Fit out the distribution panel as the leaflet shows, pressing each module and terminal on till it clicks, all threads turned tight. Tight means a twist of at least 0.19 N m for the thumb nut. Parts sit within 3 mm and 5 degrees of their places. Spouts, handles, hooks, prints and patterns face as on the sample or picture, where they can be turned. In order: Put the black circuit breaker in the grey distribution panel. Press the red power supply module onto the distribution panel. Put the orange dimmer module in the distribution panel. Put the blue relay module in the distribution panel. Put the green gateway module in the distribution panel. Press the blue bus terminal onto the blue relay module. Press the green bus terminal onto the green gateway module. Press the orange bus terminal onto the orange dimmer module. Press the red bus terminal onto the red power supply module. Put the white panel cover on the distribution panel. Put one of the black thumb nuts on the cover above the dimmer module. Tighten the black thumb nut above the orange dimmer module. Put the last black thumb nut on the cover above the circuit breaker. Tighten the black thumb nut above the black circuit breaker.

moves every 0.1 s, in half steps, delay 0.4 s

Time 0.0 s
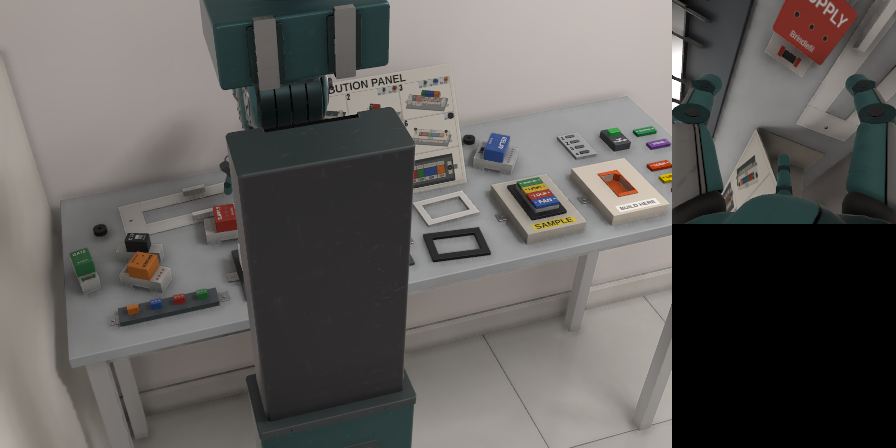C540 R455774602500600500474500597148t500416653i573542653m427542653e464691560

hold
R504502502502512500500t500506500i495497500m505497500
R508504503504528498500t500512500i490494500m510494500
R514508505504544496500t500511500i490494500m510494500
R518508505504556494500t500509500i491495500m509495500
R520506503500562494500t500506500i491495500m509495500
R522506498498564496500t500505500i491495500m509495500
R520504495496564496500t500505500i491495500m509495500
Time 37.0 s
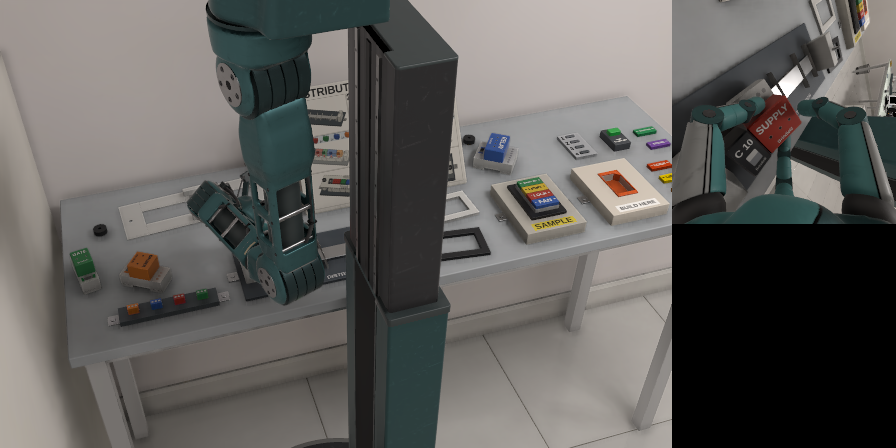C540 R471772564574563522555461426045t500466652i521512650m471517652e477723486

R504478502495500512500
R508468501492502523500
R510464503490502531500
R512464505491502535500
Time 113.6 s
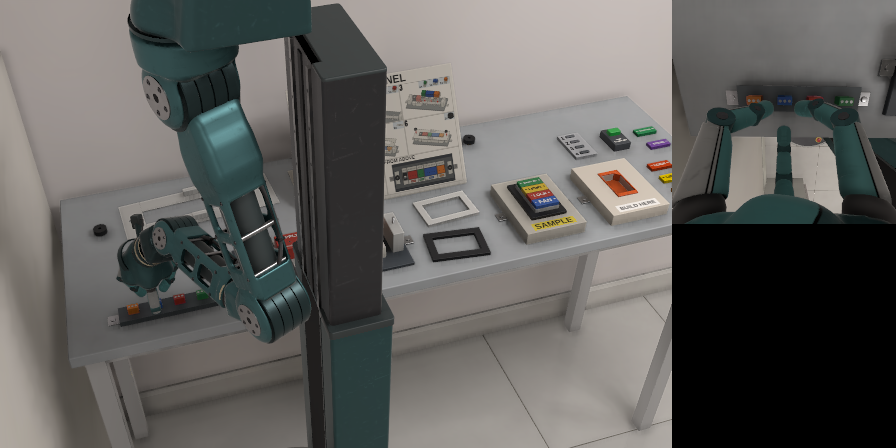C540 R407777528492596528597514479030t500477653i520512652m480512652e472716460

R498512500
R496526502502502502500
R496532502
R500528500
R500516500
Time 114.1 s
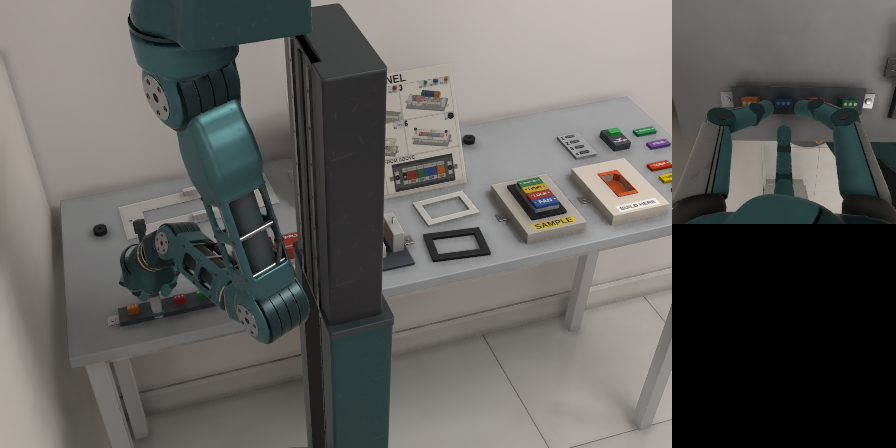C540 R407779528492596528597514479030t500477653i520512652m480512652e471716460

hold
hold
hold
Rt500505500i496498500m504498500
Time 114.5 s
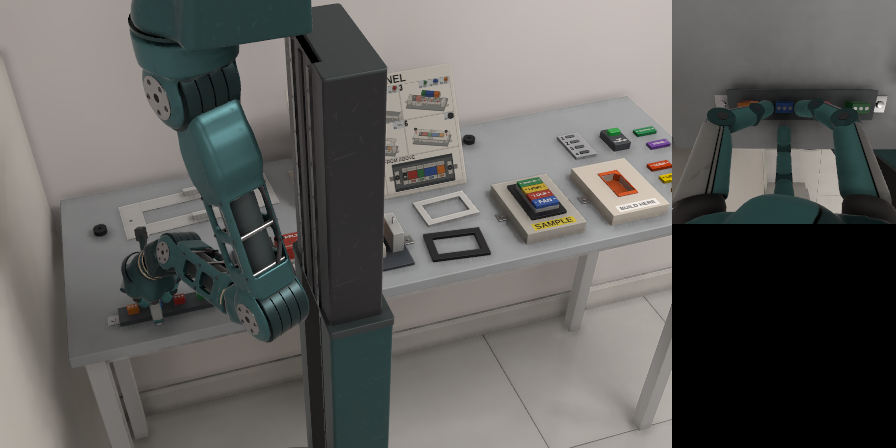C540 R407785529491595529596515479030t500477653i520512652m480512652e471716461

hold
Rt500505500i496498500m504498500
Rt500501500i499500500
Rt500504498i495497498m503498498
Rt500505498i494496497m504498498
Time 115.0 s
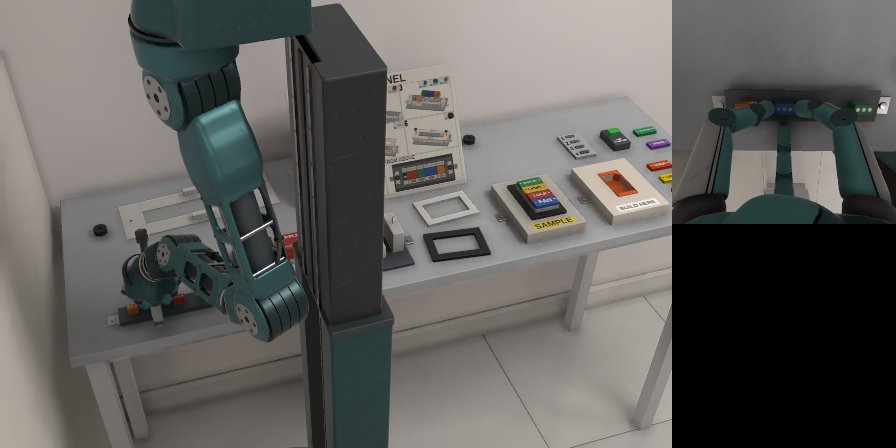C540 R406785529491595529596515479025t500480653i519511653m482510652e471716461

Rt500506498i493496497m505497498
Rm503498499
hold
Rt500505498
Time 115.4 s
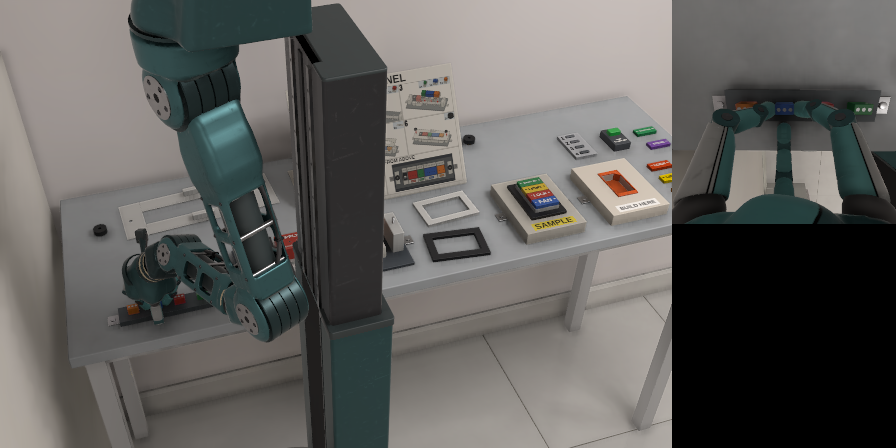C540 R406785529491595529596515479021t500481653i518510653m485508651e471716461

hold
R500494500
R500484500
R500470500
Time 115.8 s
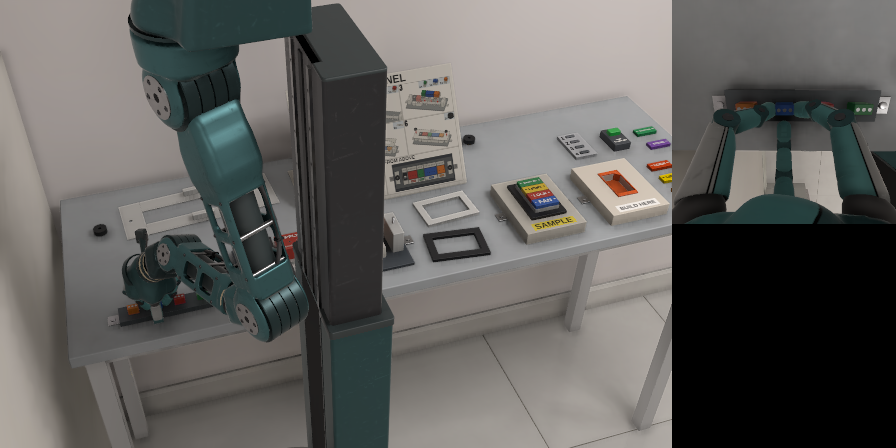C540 R406785529491595529596515479019t500481653i518510652m488507650e471716461

R500458500
R500442500
R500428500
R509432507504500500500
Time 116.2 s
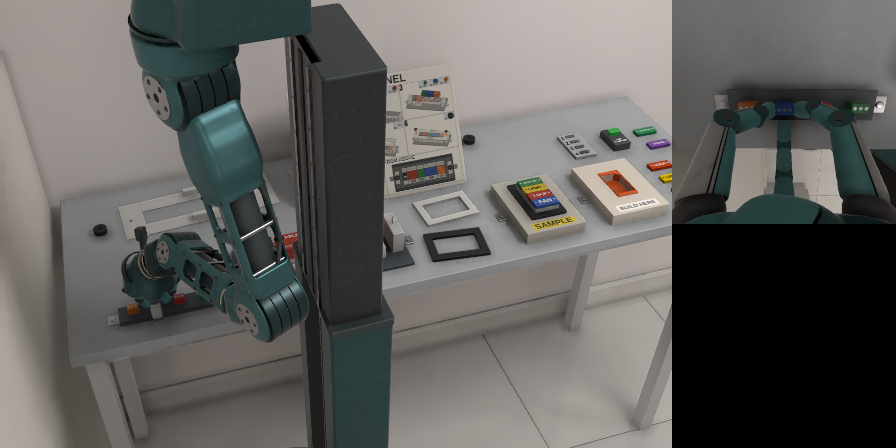C540 R406782529491595529596515479019t500481653i518510652m488507650e472716460

R525456518510500503500
R534482522514500505500
R532496520516500505500
R521500514512500503500
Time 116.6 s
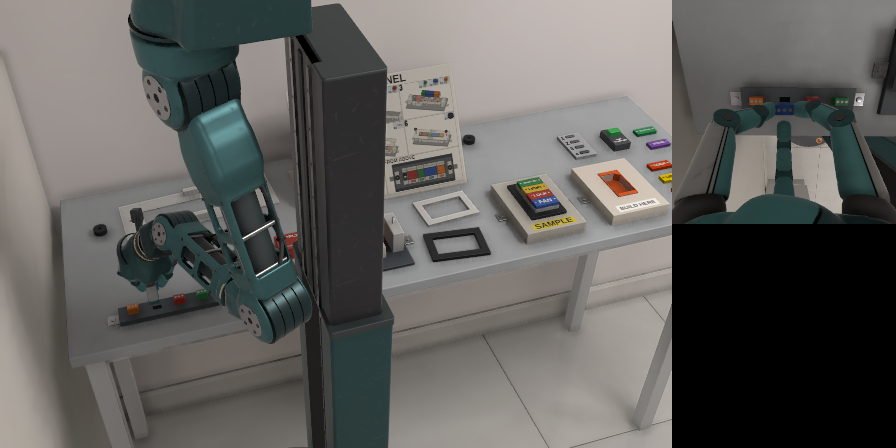C540 R407769529491595530596516479019t500481653i518510652m488507650e472715459

hold
hold
hold
B498500500
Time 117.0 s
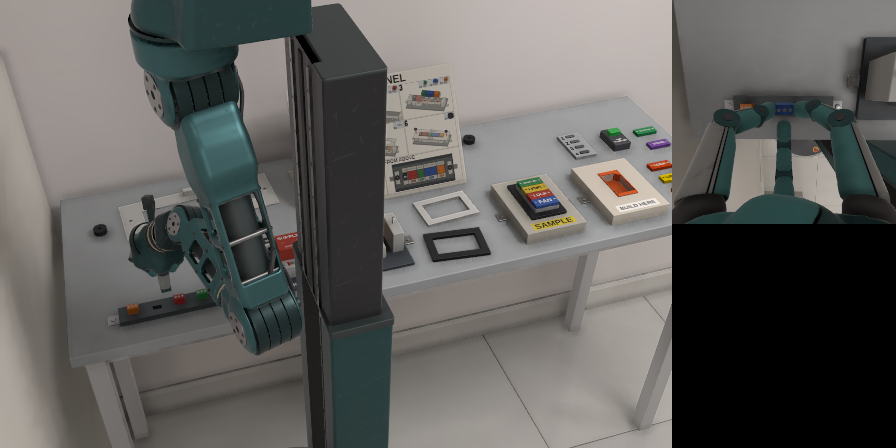C540 R413766533488591539596521481019t500481653i518510652m488507650e469713450

B490500500
B479500500
B467500500
B457500499
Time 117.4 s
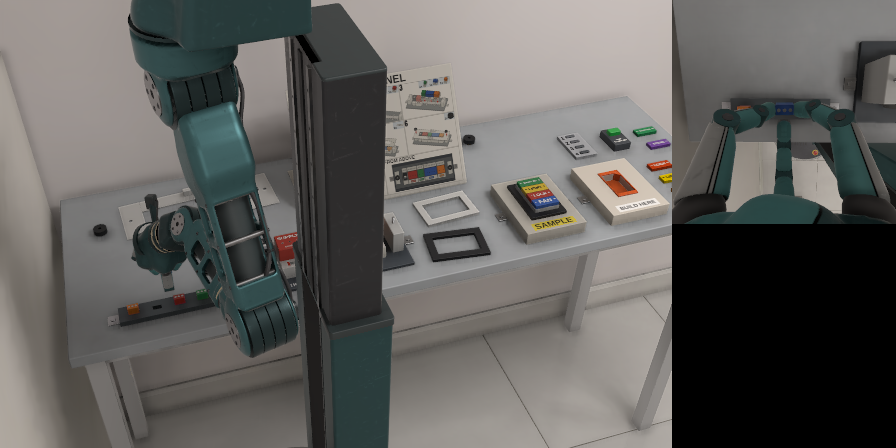C540 R413767534488591539596521481019t500481653i518510652m488507650e469713450

B448500499
B441500499
B435500500
B431500499
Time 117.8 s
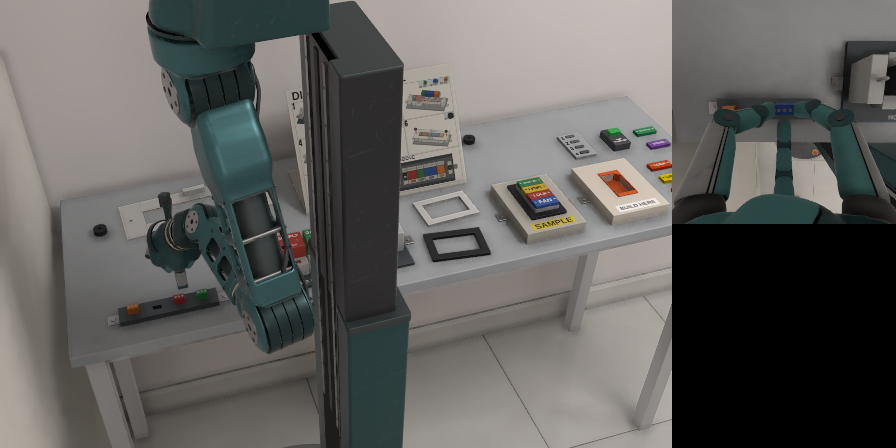C540 R424767537489591539596520481019t500481653i518510652m488507650e480713454

B429500499
B429500499
B430500500
B434500500
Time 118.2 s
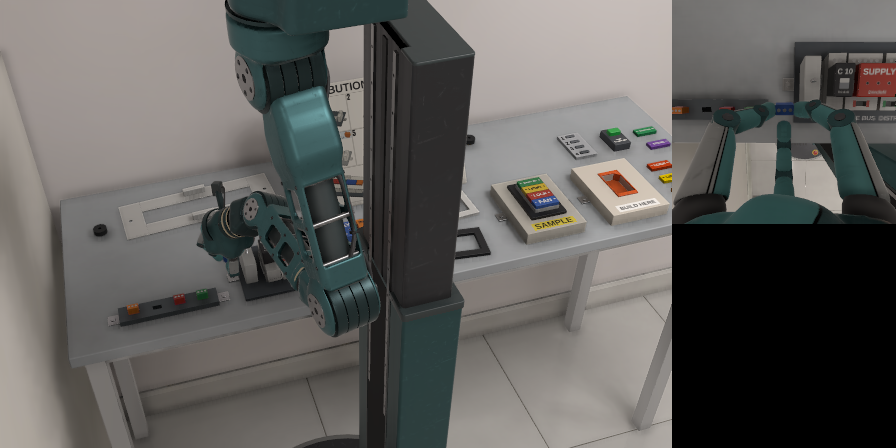C540 R449767545488591539596521481019t500481653i518510652m488507650e505713461

B439500500
B447500499
B455500499
B465500499
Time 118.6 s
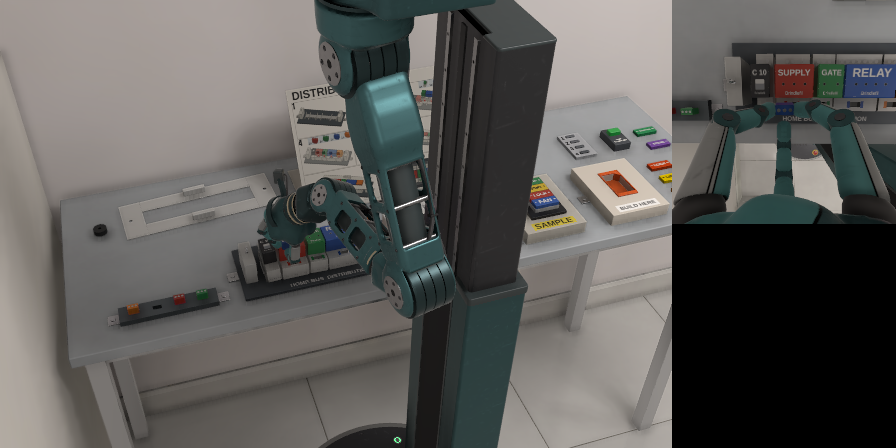C540 R477766553488591539596521480019t500481653i518510652m488507650e532713469

B476500500
B487500500
hold
hold
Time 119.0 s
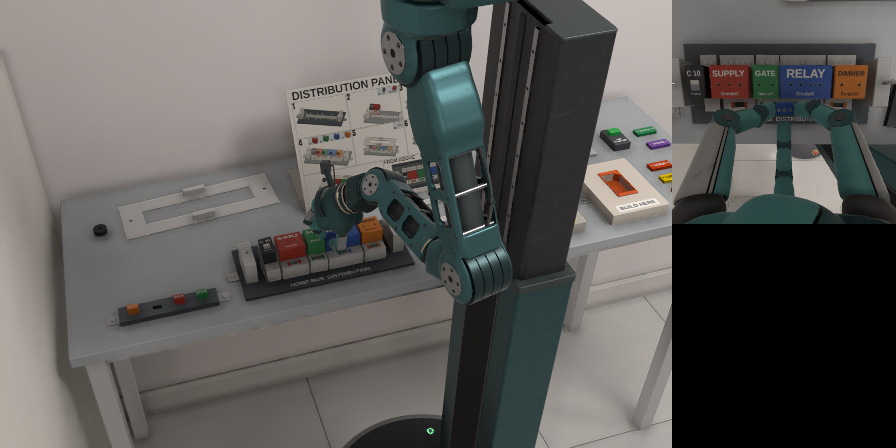C540 R496766559488591539596521480019t500481653i518510652m488507650e550713475

hold
hold
hold
R504502502
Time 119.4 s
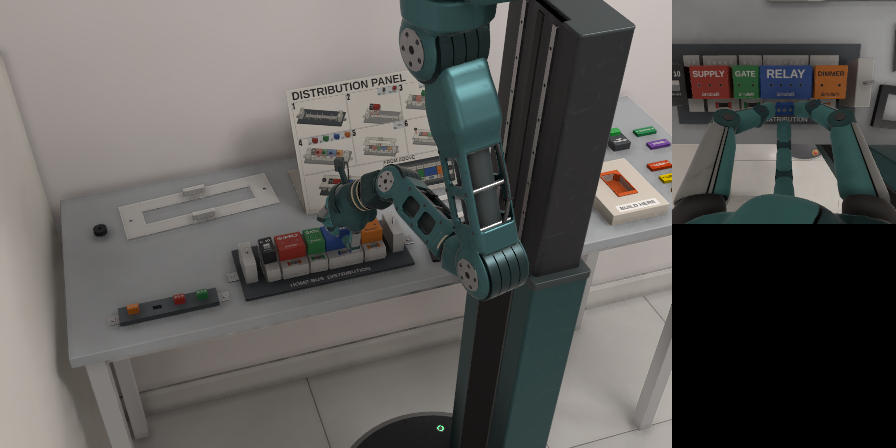C540 R499766560488591539596521480019t500481653i518510652m488507650e554713476

R504518500i493498498
R504534500i493498498
R506540500502502500500i493498498
R506536500i493498497
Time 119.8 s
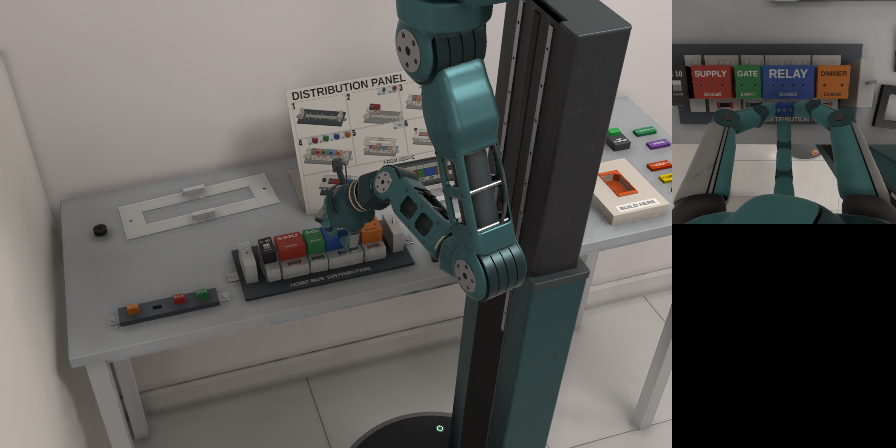C540 R499767560488591539596521480019t500481653i518510652m488507650e553713476

R506522500i493498497
R504508500i493498497
Ri493498497
Ri493498497
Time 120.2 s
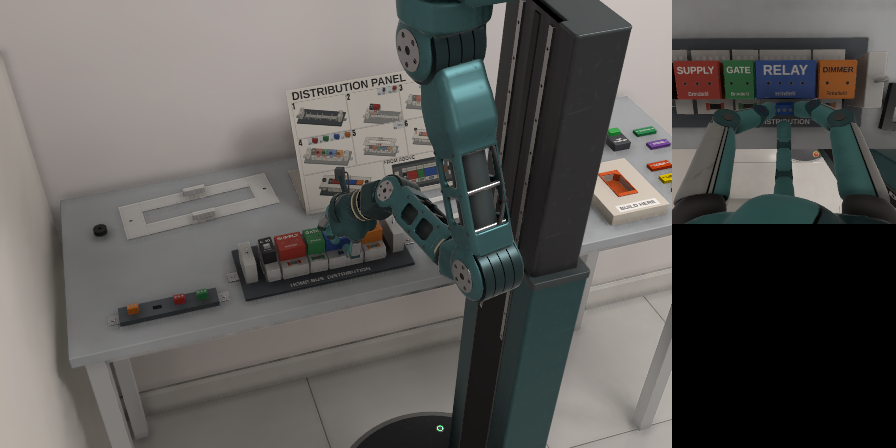C540 R500774560489591540596521480019t500481653i518510653m488507650e552713475

Ri493498497
R498506498i493498498
R498510498i493498498
R498508500i493498498
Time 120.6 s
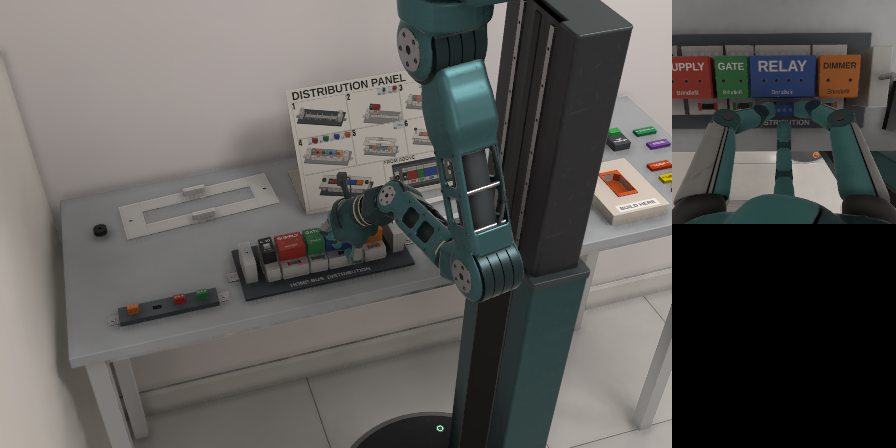C540 R500775560488591540596521480019t500481653i518510652m488507650e552713475

Ri493498497
Ri493498497
Ri493498497
Ri493498497
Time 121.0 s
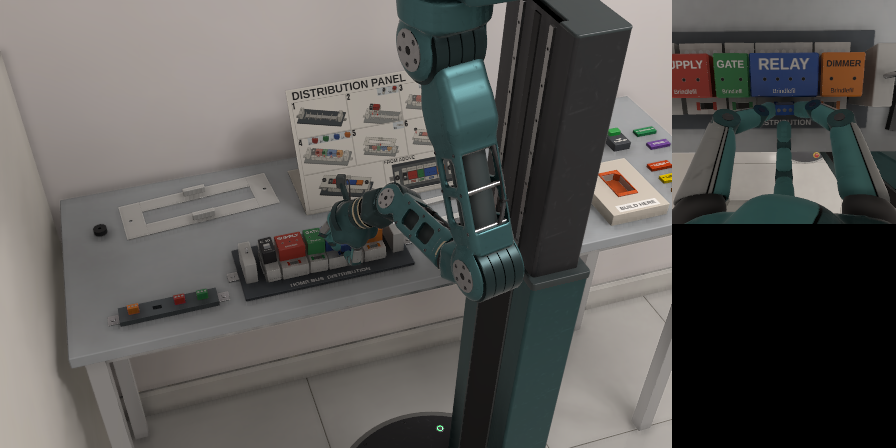C540 R500776559489591540596521480019t500481653i518510653m488507650e553713475

R500502500498500500500i493498497
R500504500i493498497
R500506500i493498497
R500506500i493498498
Ri493498498
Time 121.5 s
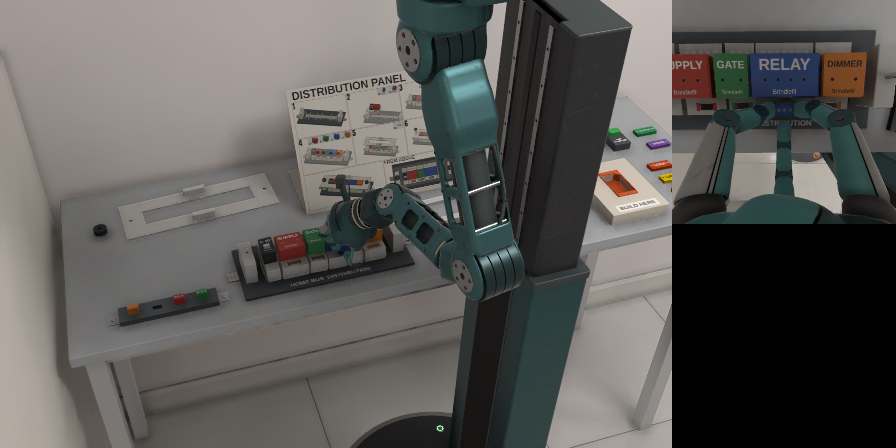C540 R500776559489591540596521480019t500481653i518510653m488507650e552713476

R500504500i493498498
Ri493498497
Ri493498497
Ri492498497
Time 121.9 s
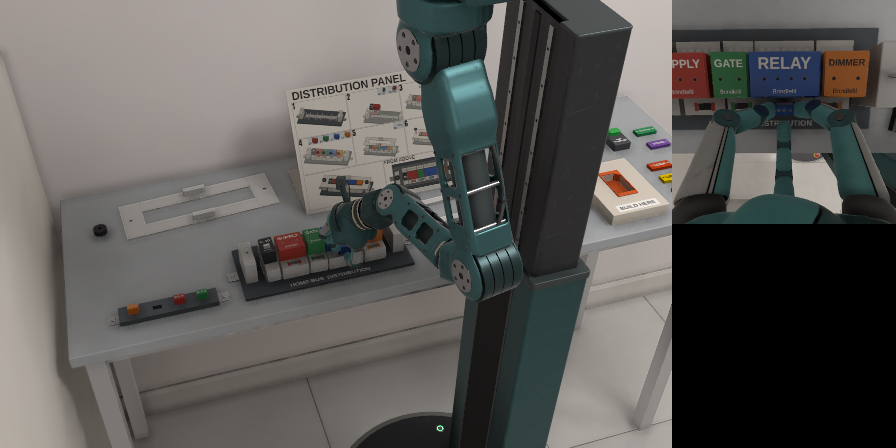C540 R500777559489591539596521480019t500481653i518510653m488507650e552713476

Ri493498497
Ri493498497
Ri493498497
Rt500503499i496499499
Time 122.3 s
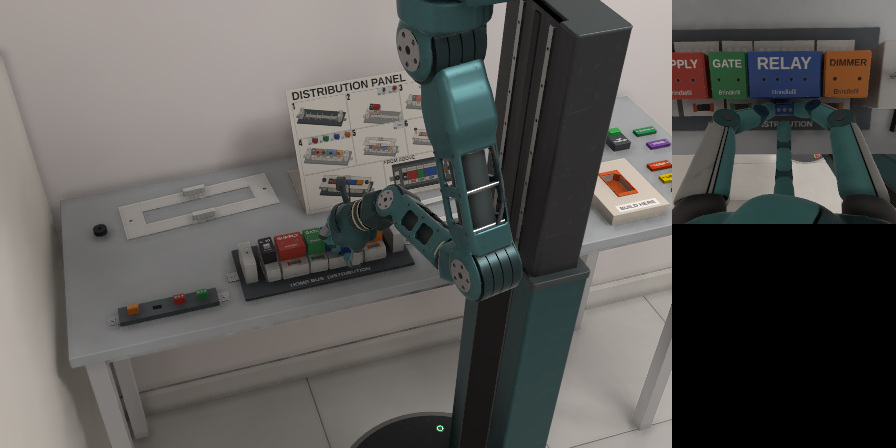C540 R500778560489591539596521479019t500481653i518510653m488507650e552713476

Rt500499500i499500500
Ri501500500m499501500
Rt500498500i501501500m498501500
Ri502501499m497502500
Rt500497499i502501499m497502500
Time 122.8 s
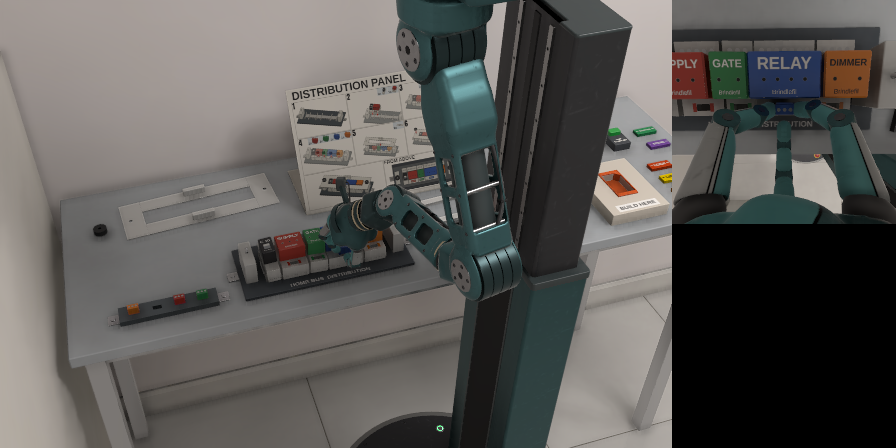C540 R500778560489591539596521479019t500481653i518510653m488507650e552713476

R500500500t500497500i502501500
Rt500498500i501500500m496502501
R500498500m496502502
R500492500m496502502
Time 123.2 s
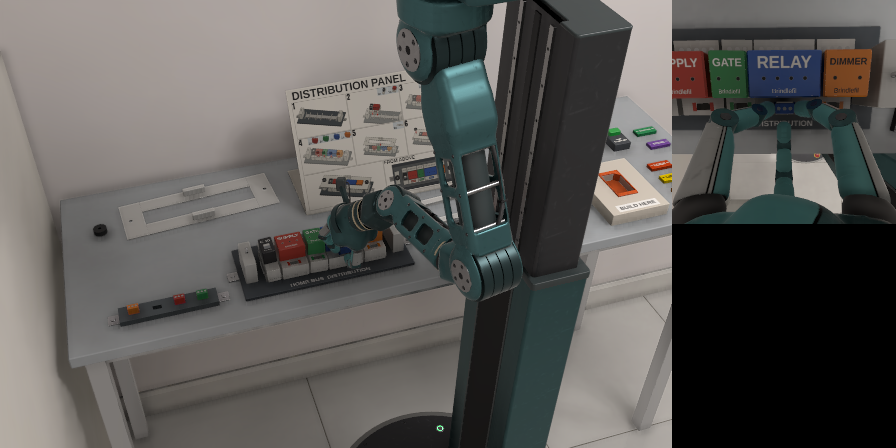C540 R500778559489591539596521479024t500479653i520511653m486508650e552713476

R498484502494498498500
R496478506482498495500m498501501
R497476514469498490500t500506499i496498500m503498500
R495480518455500485500m504498500
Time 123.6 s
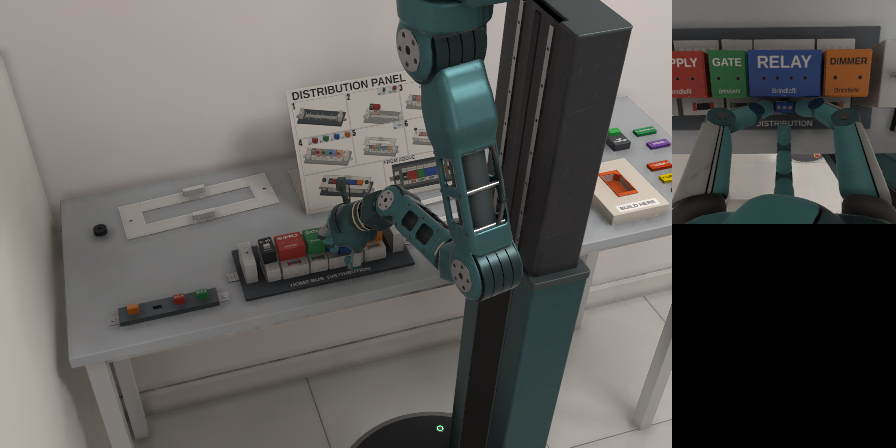C540 R500778559489591539596521479029t500476653i521512652m482510651e552713476

R497486516457500487500t500506500i496498500
R499492510475500492500t500504500i496497500m504498500
R500498502t500504500i496498500m504498500
Rt500505500i496498500m504498500
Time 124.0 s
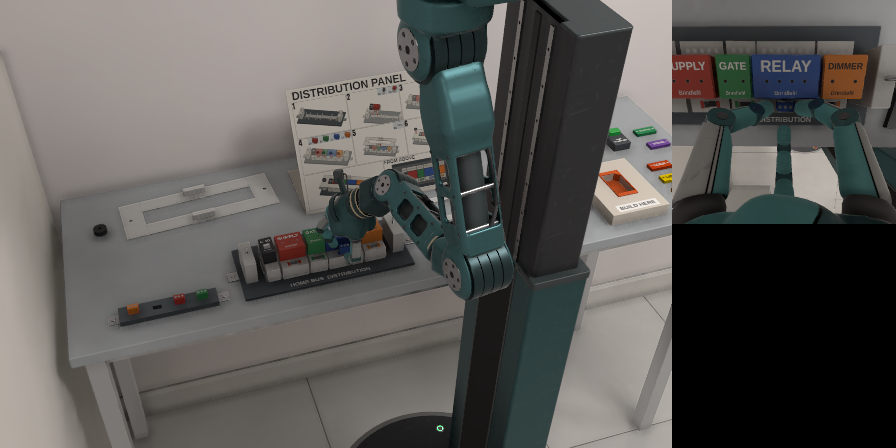C540 R499774560492597525597514478026t500479652i519511652m482511652e545718484

Rt500505500i496498500m504498500
Rt500505500i496498500m504498500
Rt500505500i496498500m504498500
Rt500505500i496497500m504498500
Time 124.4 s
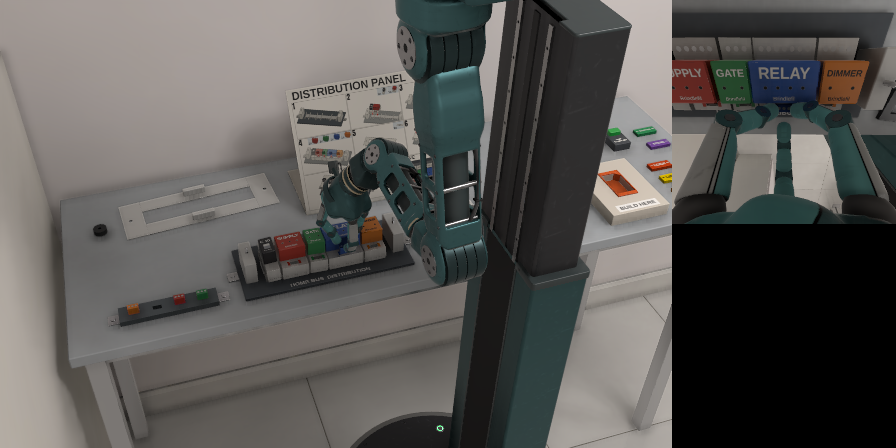C540 R499772562497600509597505476015t500485652i514508652m486508652e542720491

Rt500505500i496497500m504498500
Ri495497500m504497500
R502504500i495497500m505497500
R500510502t500505498i494497497m506497497
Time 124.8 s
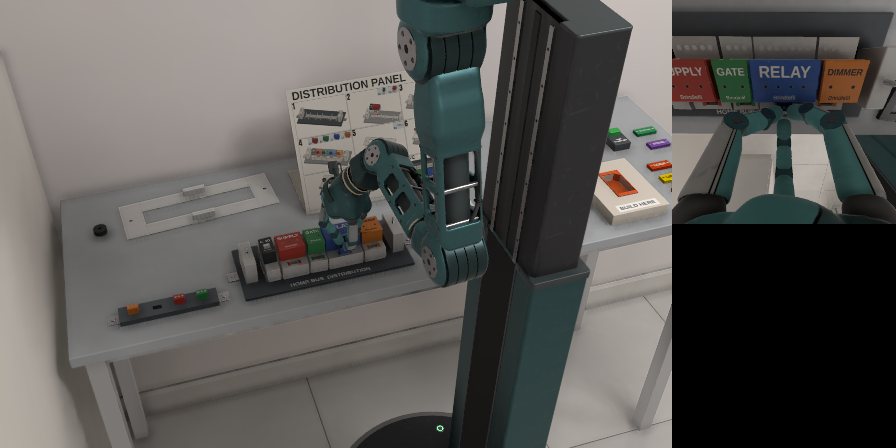C540 R499772562497599510597505477004t500491652i510506653m490505652e542720491

R500514502t500506497i494496496m506496496
R500514502
R500516500500502498500t500511494i488493492m513493492
R500520500500502498500t500523486i474485479m527484479
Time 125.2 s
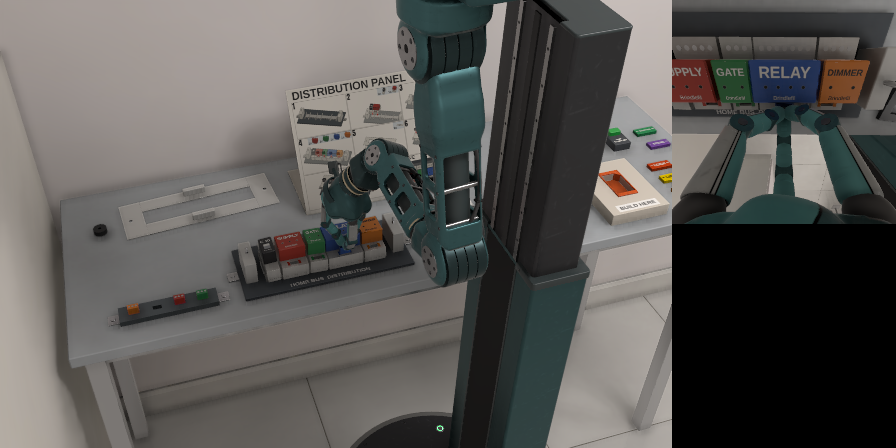C540 R499773561497599510597505477000t500493654i508504654m493504654e542720491

R502526498t500532476i463479464m538478463
R502528498t500533475i462478462m538478461
R504528498t500533475i463479463
hold
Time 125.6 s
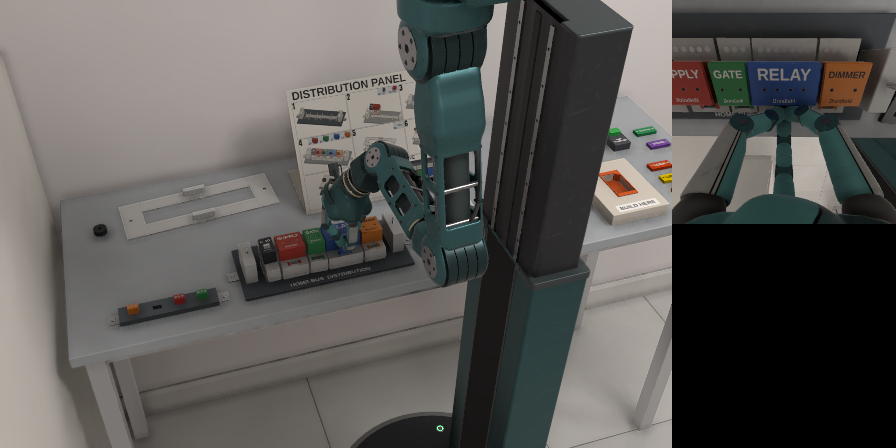C540 R499774562497599511597506476000t500494653i506504652m493504653e542720491

hold
R502516496
R504506496
R504494496
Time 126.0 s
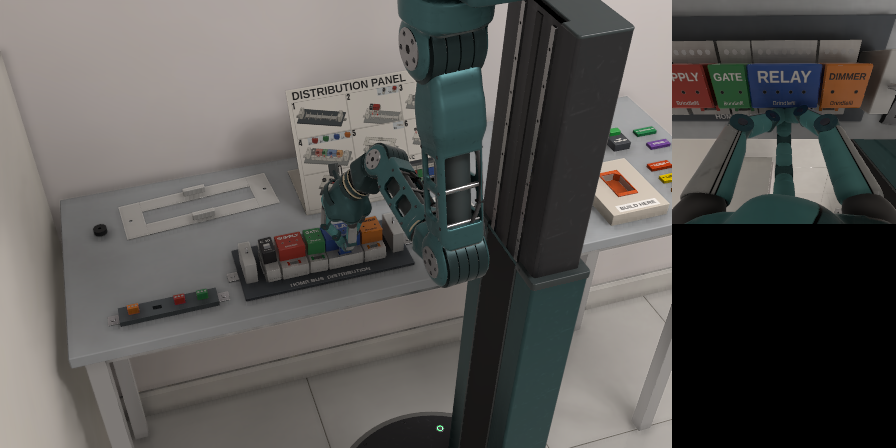C540 R499774562496599511597507476000t500495652i505503651m494503652e542720491

R502482498
R500468498
R498464496502500500500t500532476i464479464m537479462
R485474481514500503500t500521484i473485476m527484475
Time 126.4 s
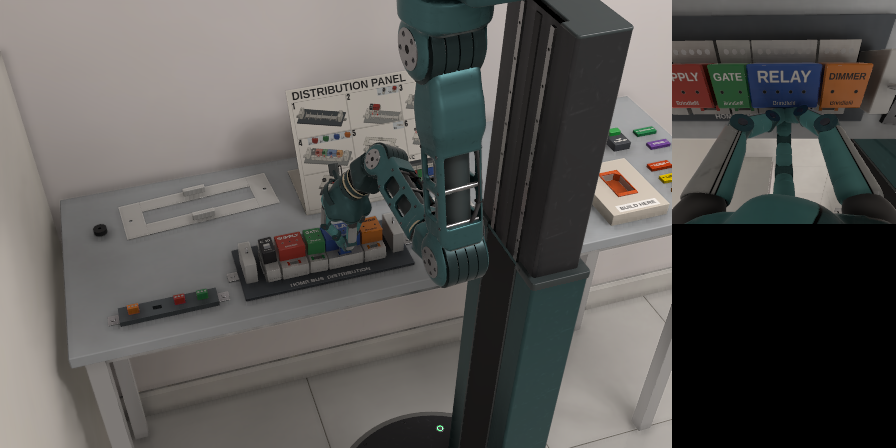C540 R499774562496599510597506476000t500495652i505503651m494503652e542720490

R471486466525502506500t500500496i496497494m505497493
R471492462527500508500t500484500i513507501m487507500
R478494470521498508500t500483501i515508501m485508501
R489496483512498505500
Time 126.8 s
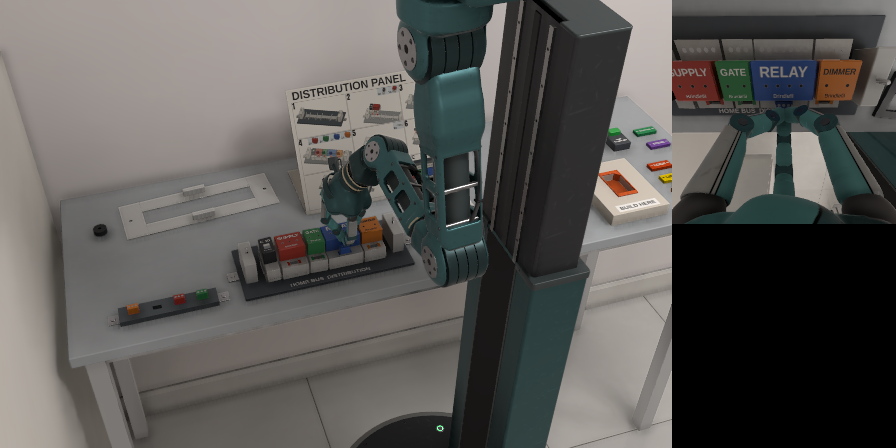C540 R499768561497599511597506476000t500495652i505503651m494503652e544719489

hold
hold
hold
R500502500
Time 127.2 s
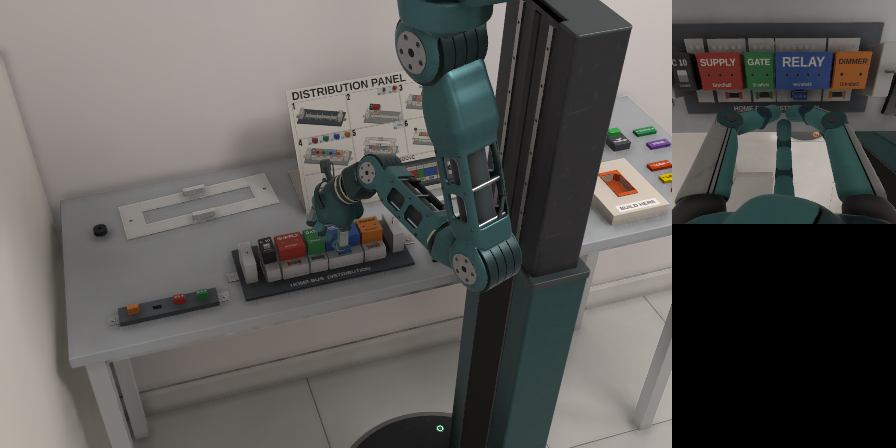C540 R493767555492596527596514478021t500480652i516509652m484509652e556715484

hold
B503500500
B512500500
B525500500
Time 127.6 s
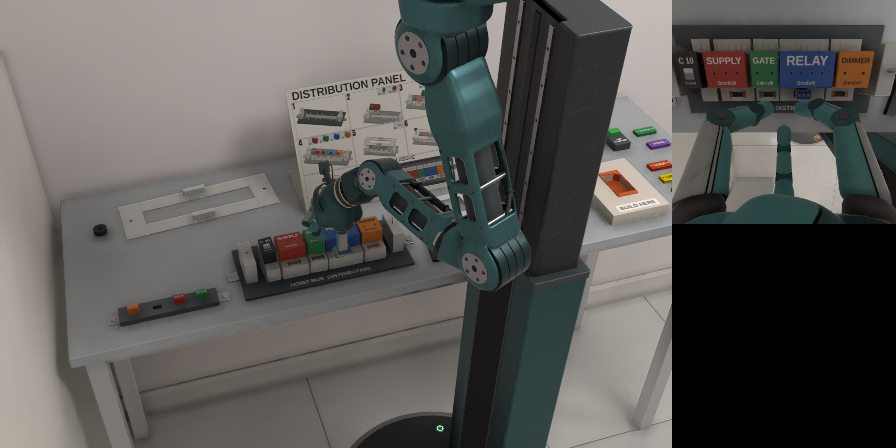C540 R493766555492596528596515478030t500477652i520512652m480512653e557715484

B538500500
B548500500
B558500500
B564500500
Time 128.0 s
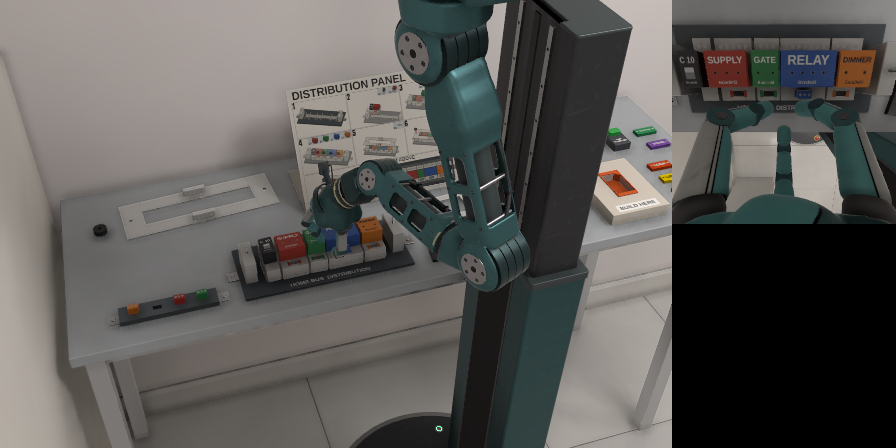C540 R491766555491596528596515478030t500477652i520512652m480512653e552715482

B568500500
B568500500
B566500500
B560500500
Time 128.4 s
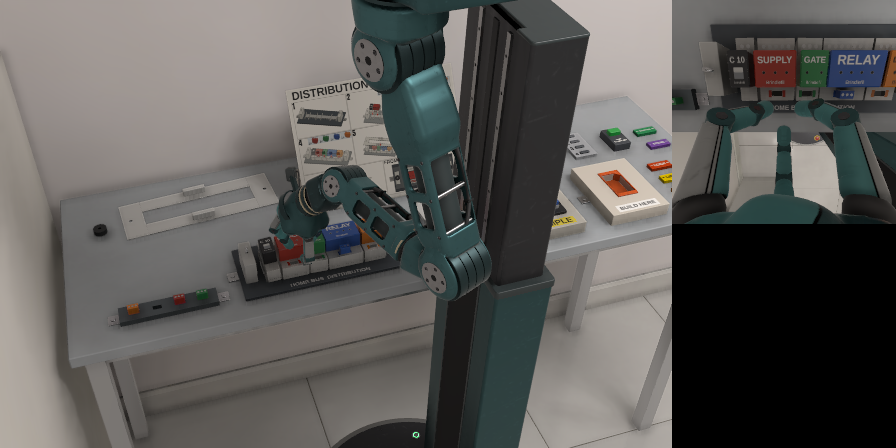C540 R471767548492596528596515478030t500477652i520512652m480512653e531715476

B552500500
B542500500
B531500500
B518500500
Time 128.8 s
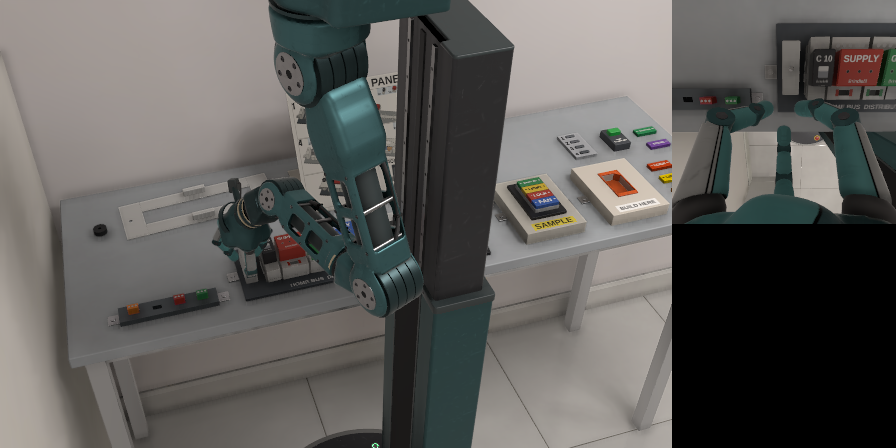C540 R444767541492596528596514478030t500477652i520512652m480512653e505715468

hold
hold
hold
hold
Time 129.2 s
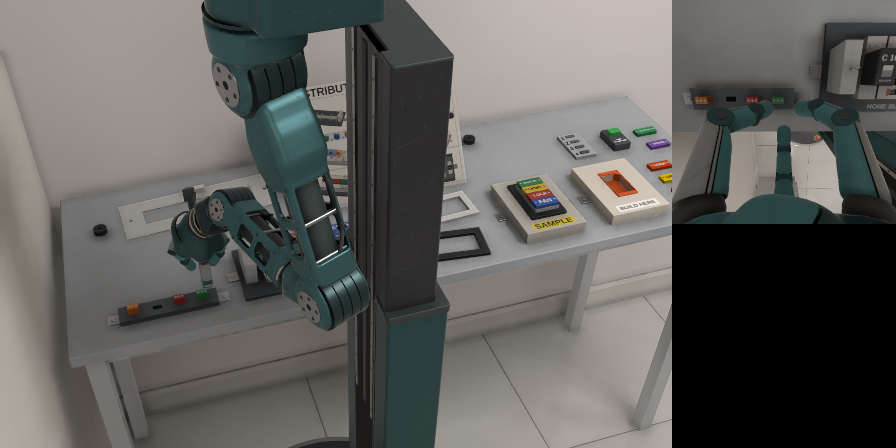C540 R429767536492596528597514478030t500477652i520512652m480512653e492715465

hold
hold
R498514498
R500528500
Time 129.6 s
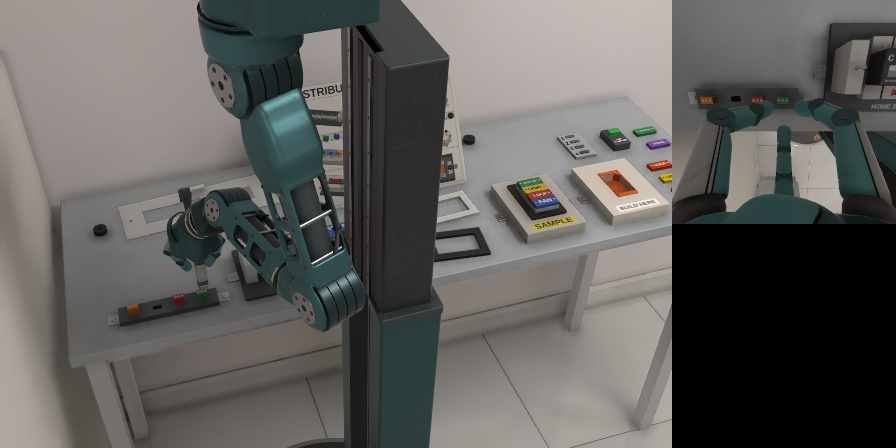C540 R429766536492596528596515478030t500477652i520512652m480512653e492715464

R500544500
R496552498
R496548496
R496534498
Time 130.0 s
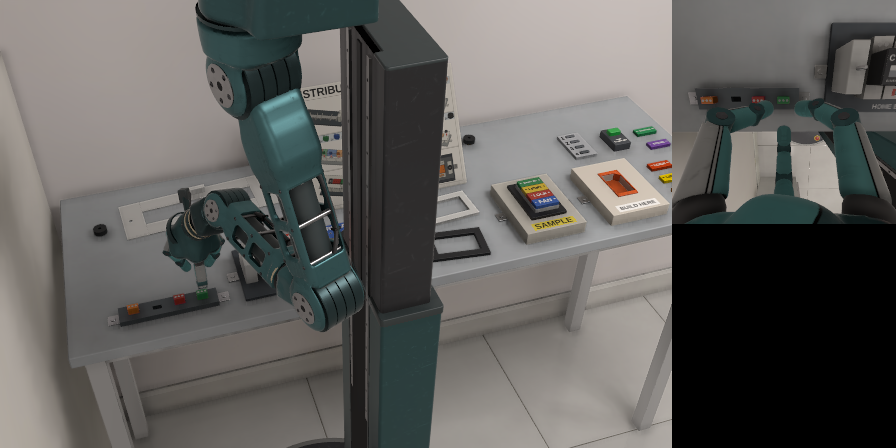C540 R428768536492596528596514478030t500477652i520512652m480512653e492715465

R498518500
hold
hold
hold
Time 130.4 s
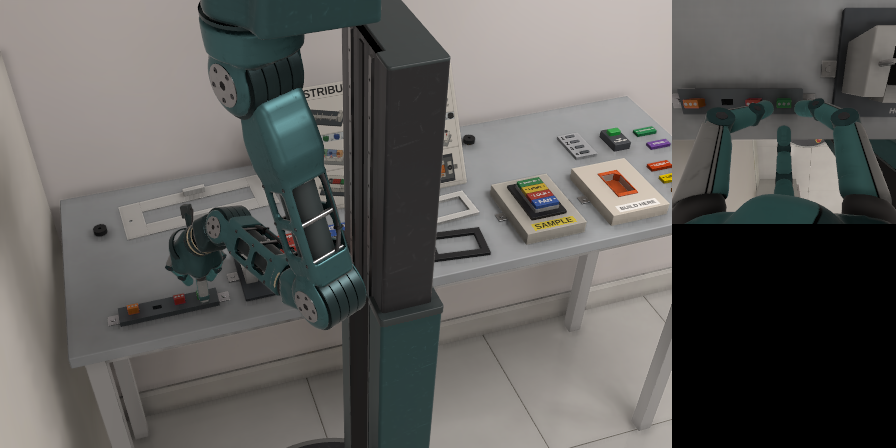C540 R428778535492596528596514478030t500477652i520512652m480512653e492716466

R502512500
R504524498
R504528498
R502524500
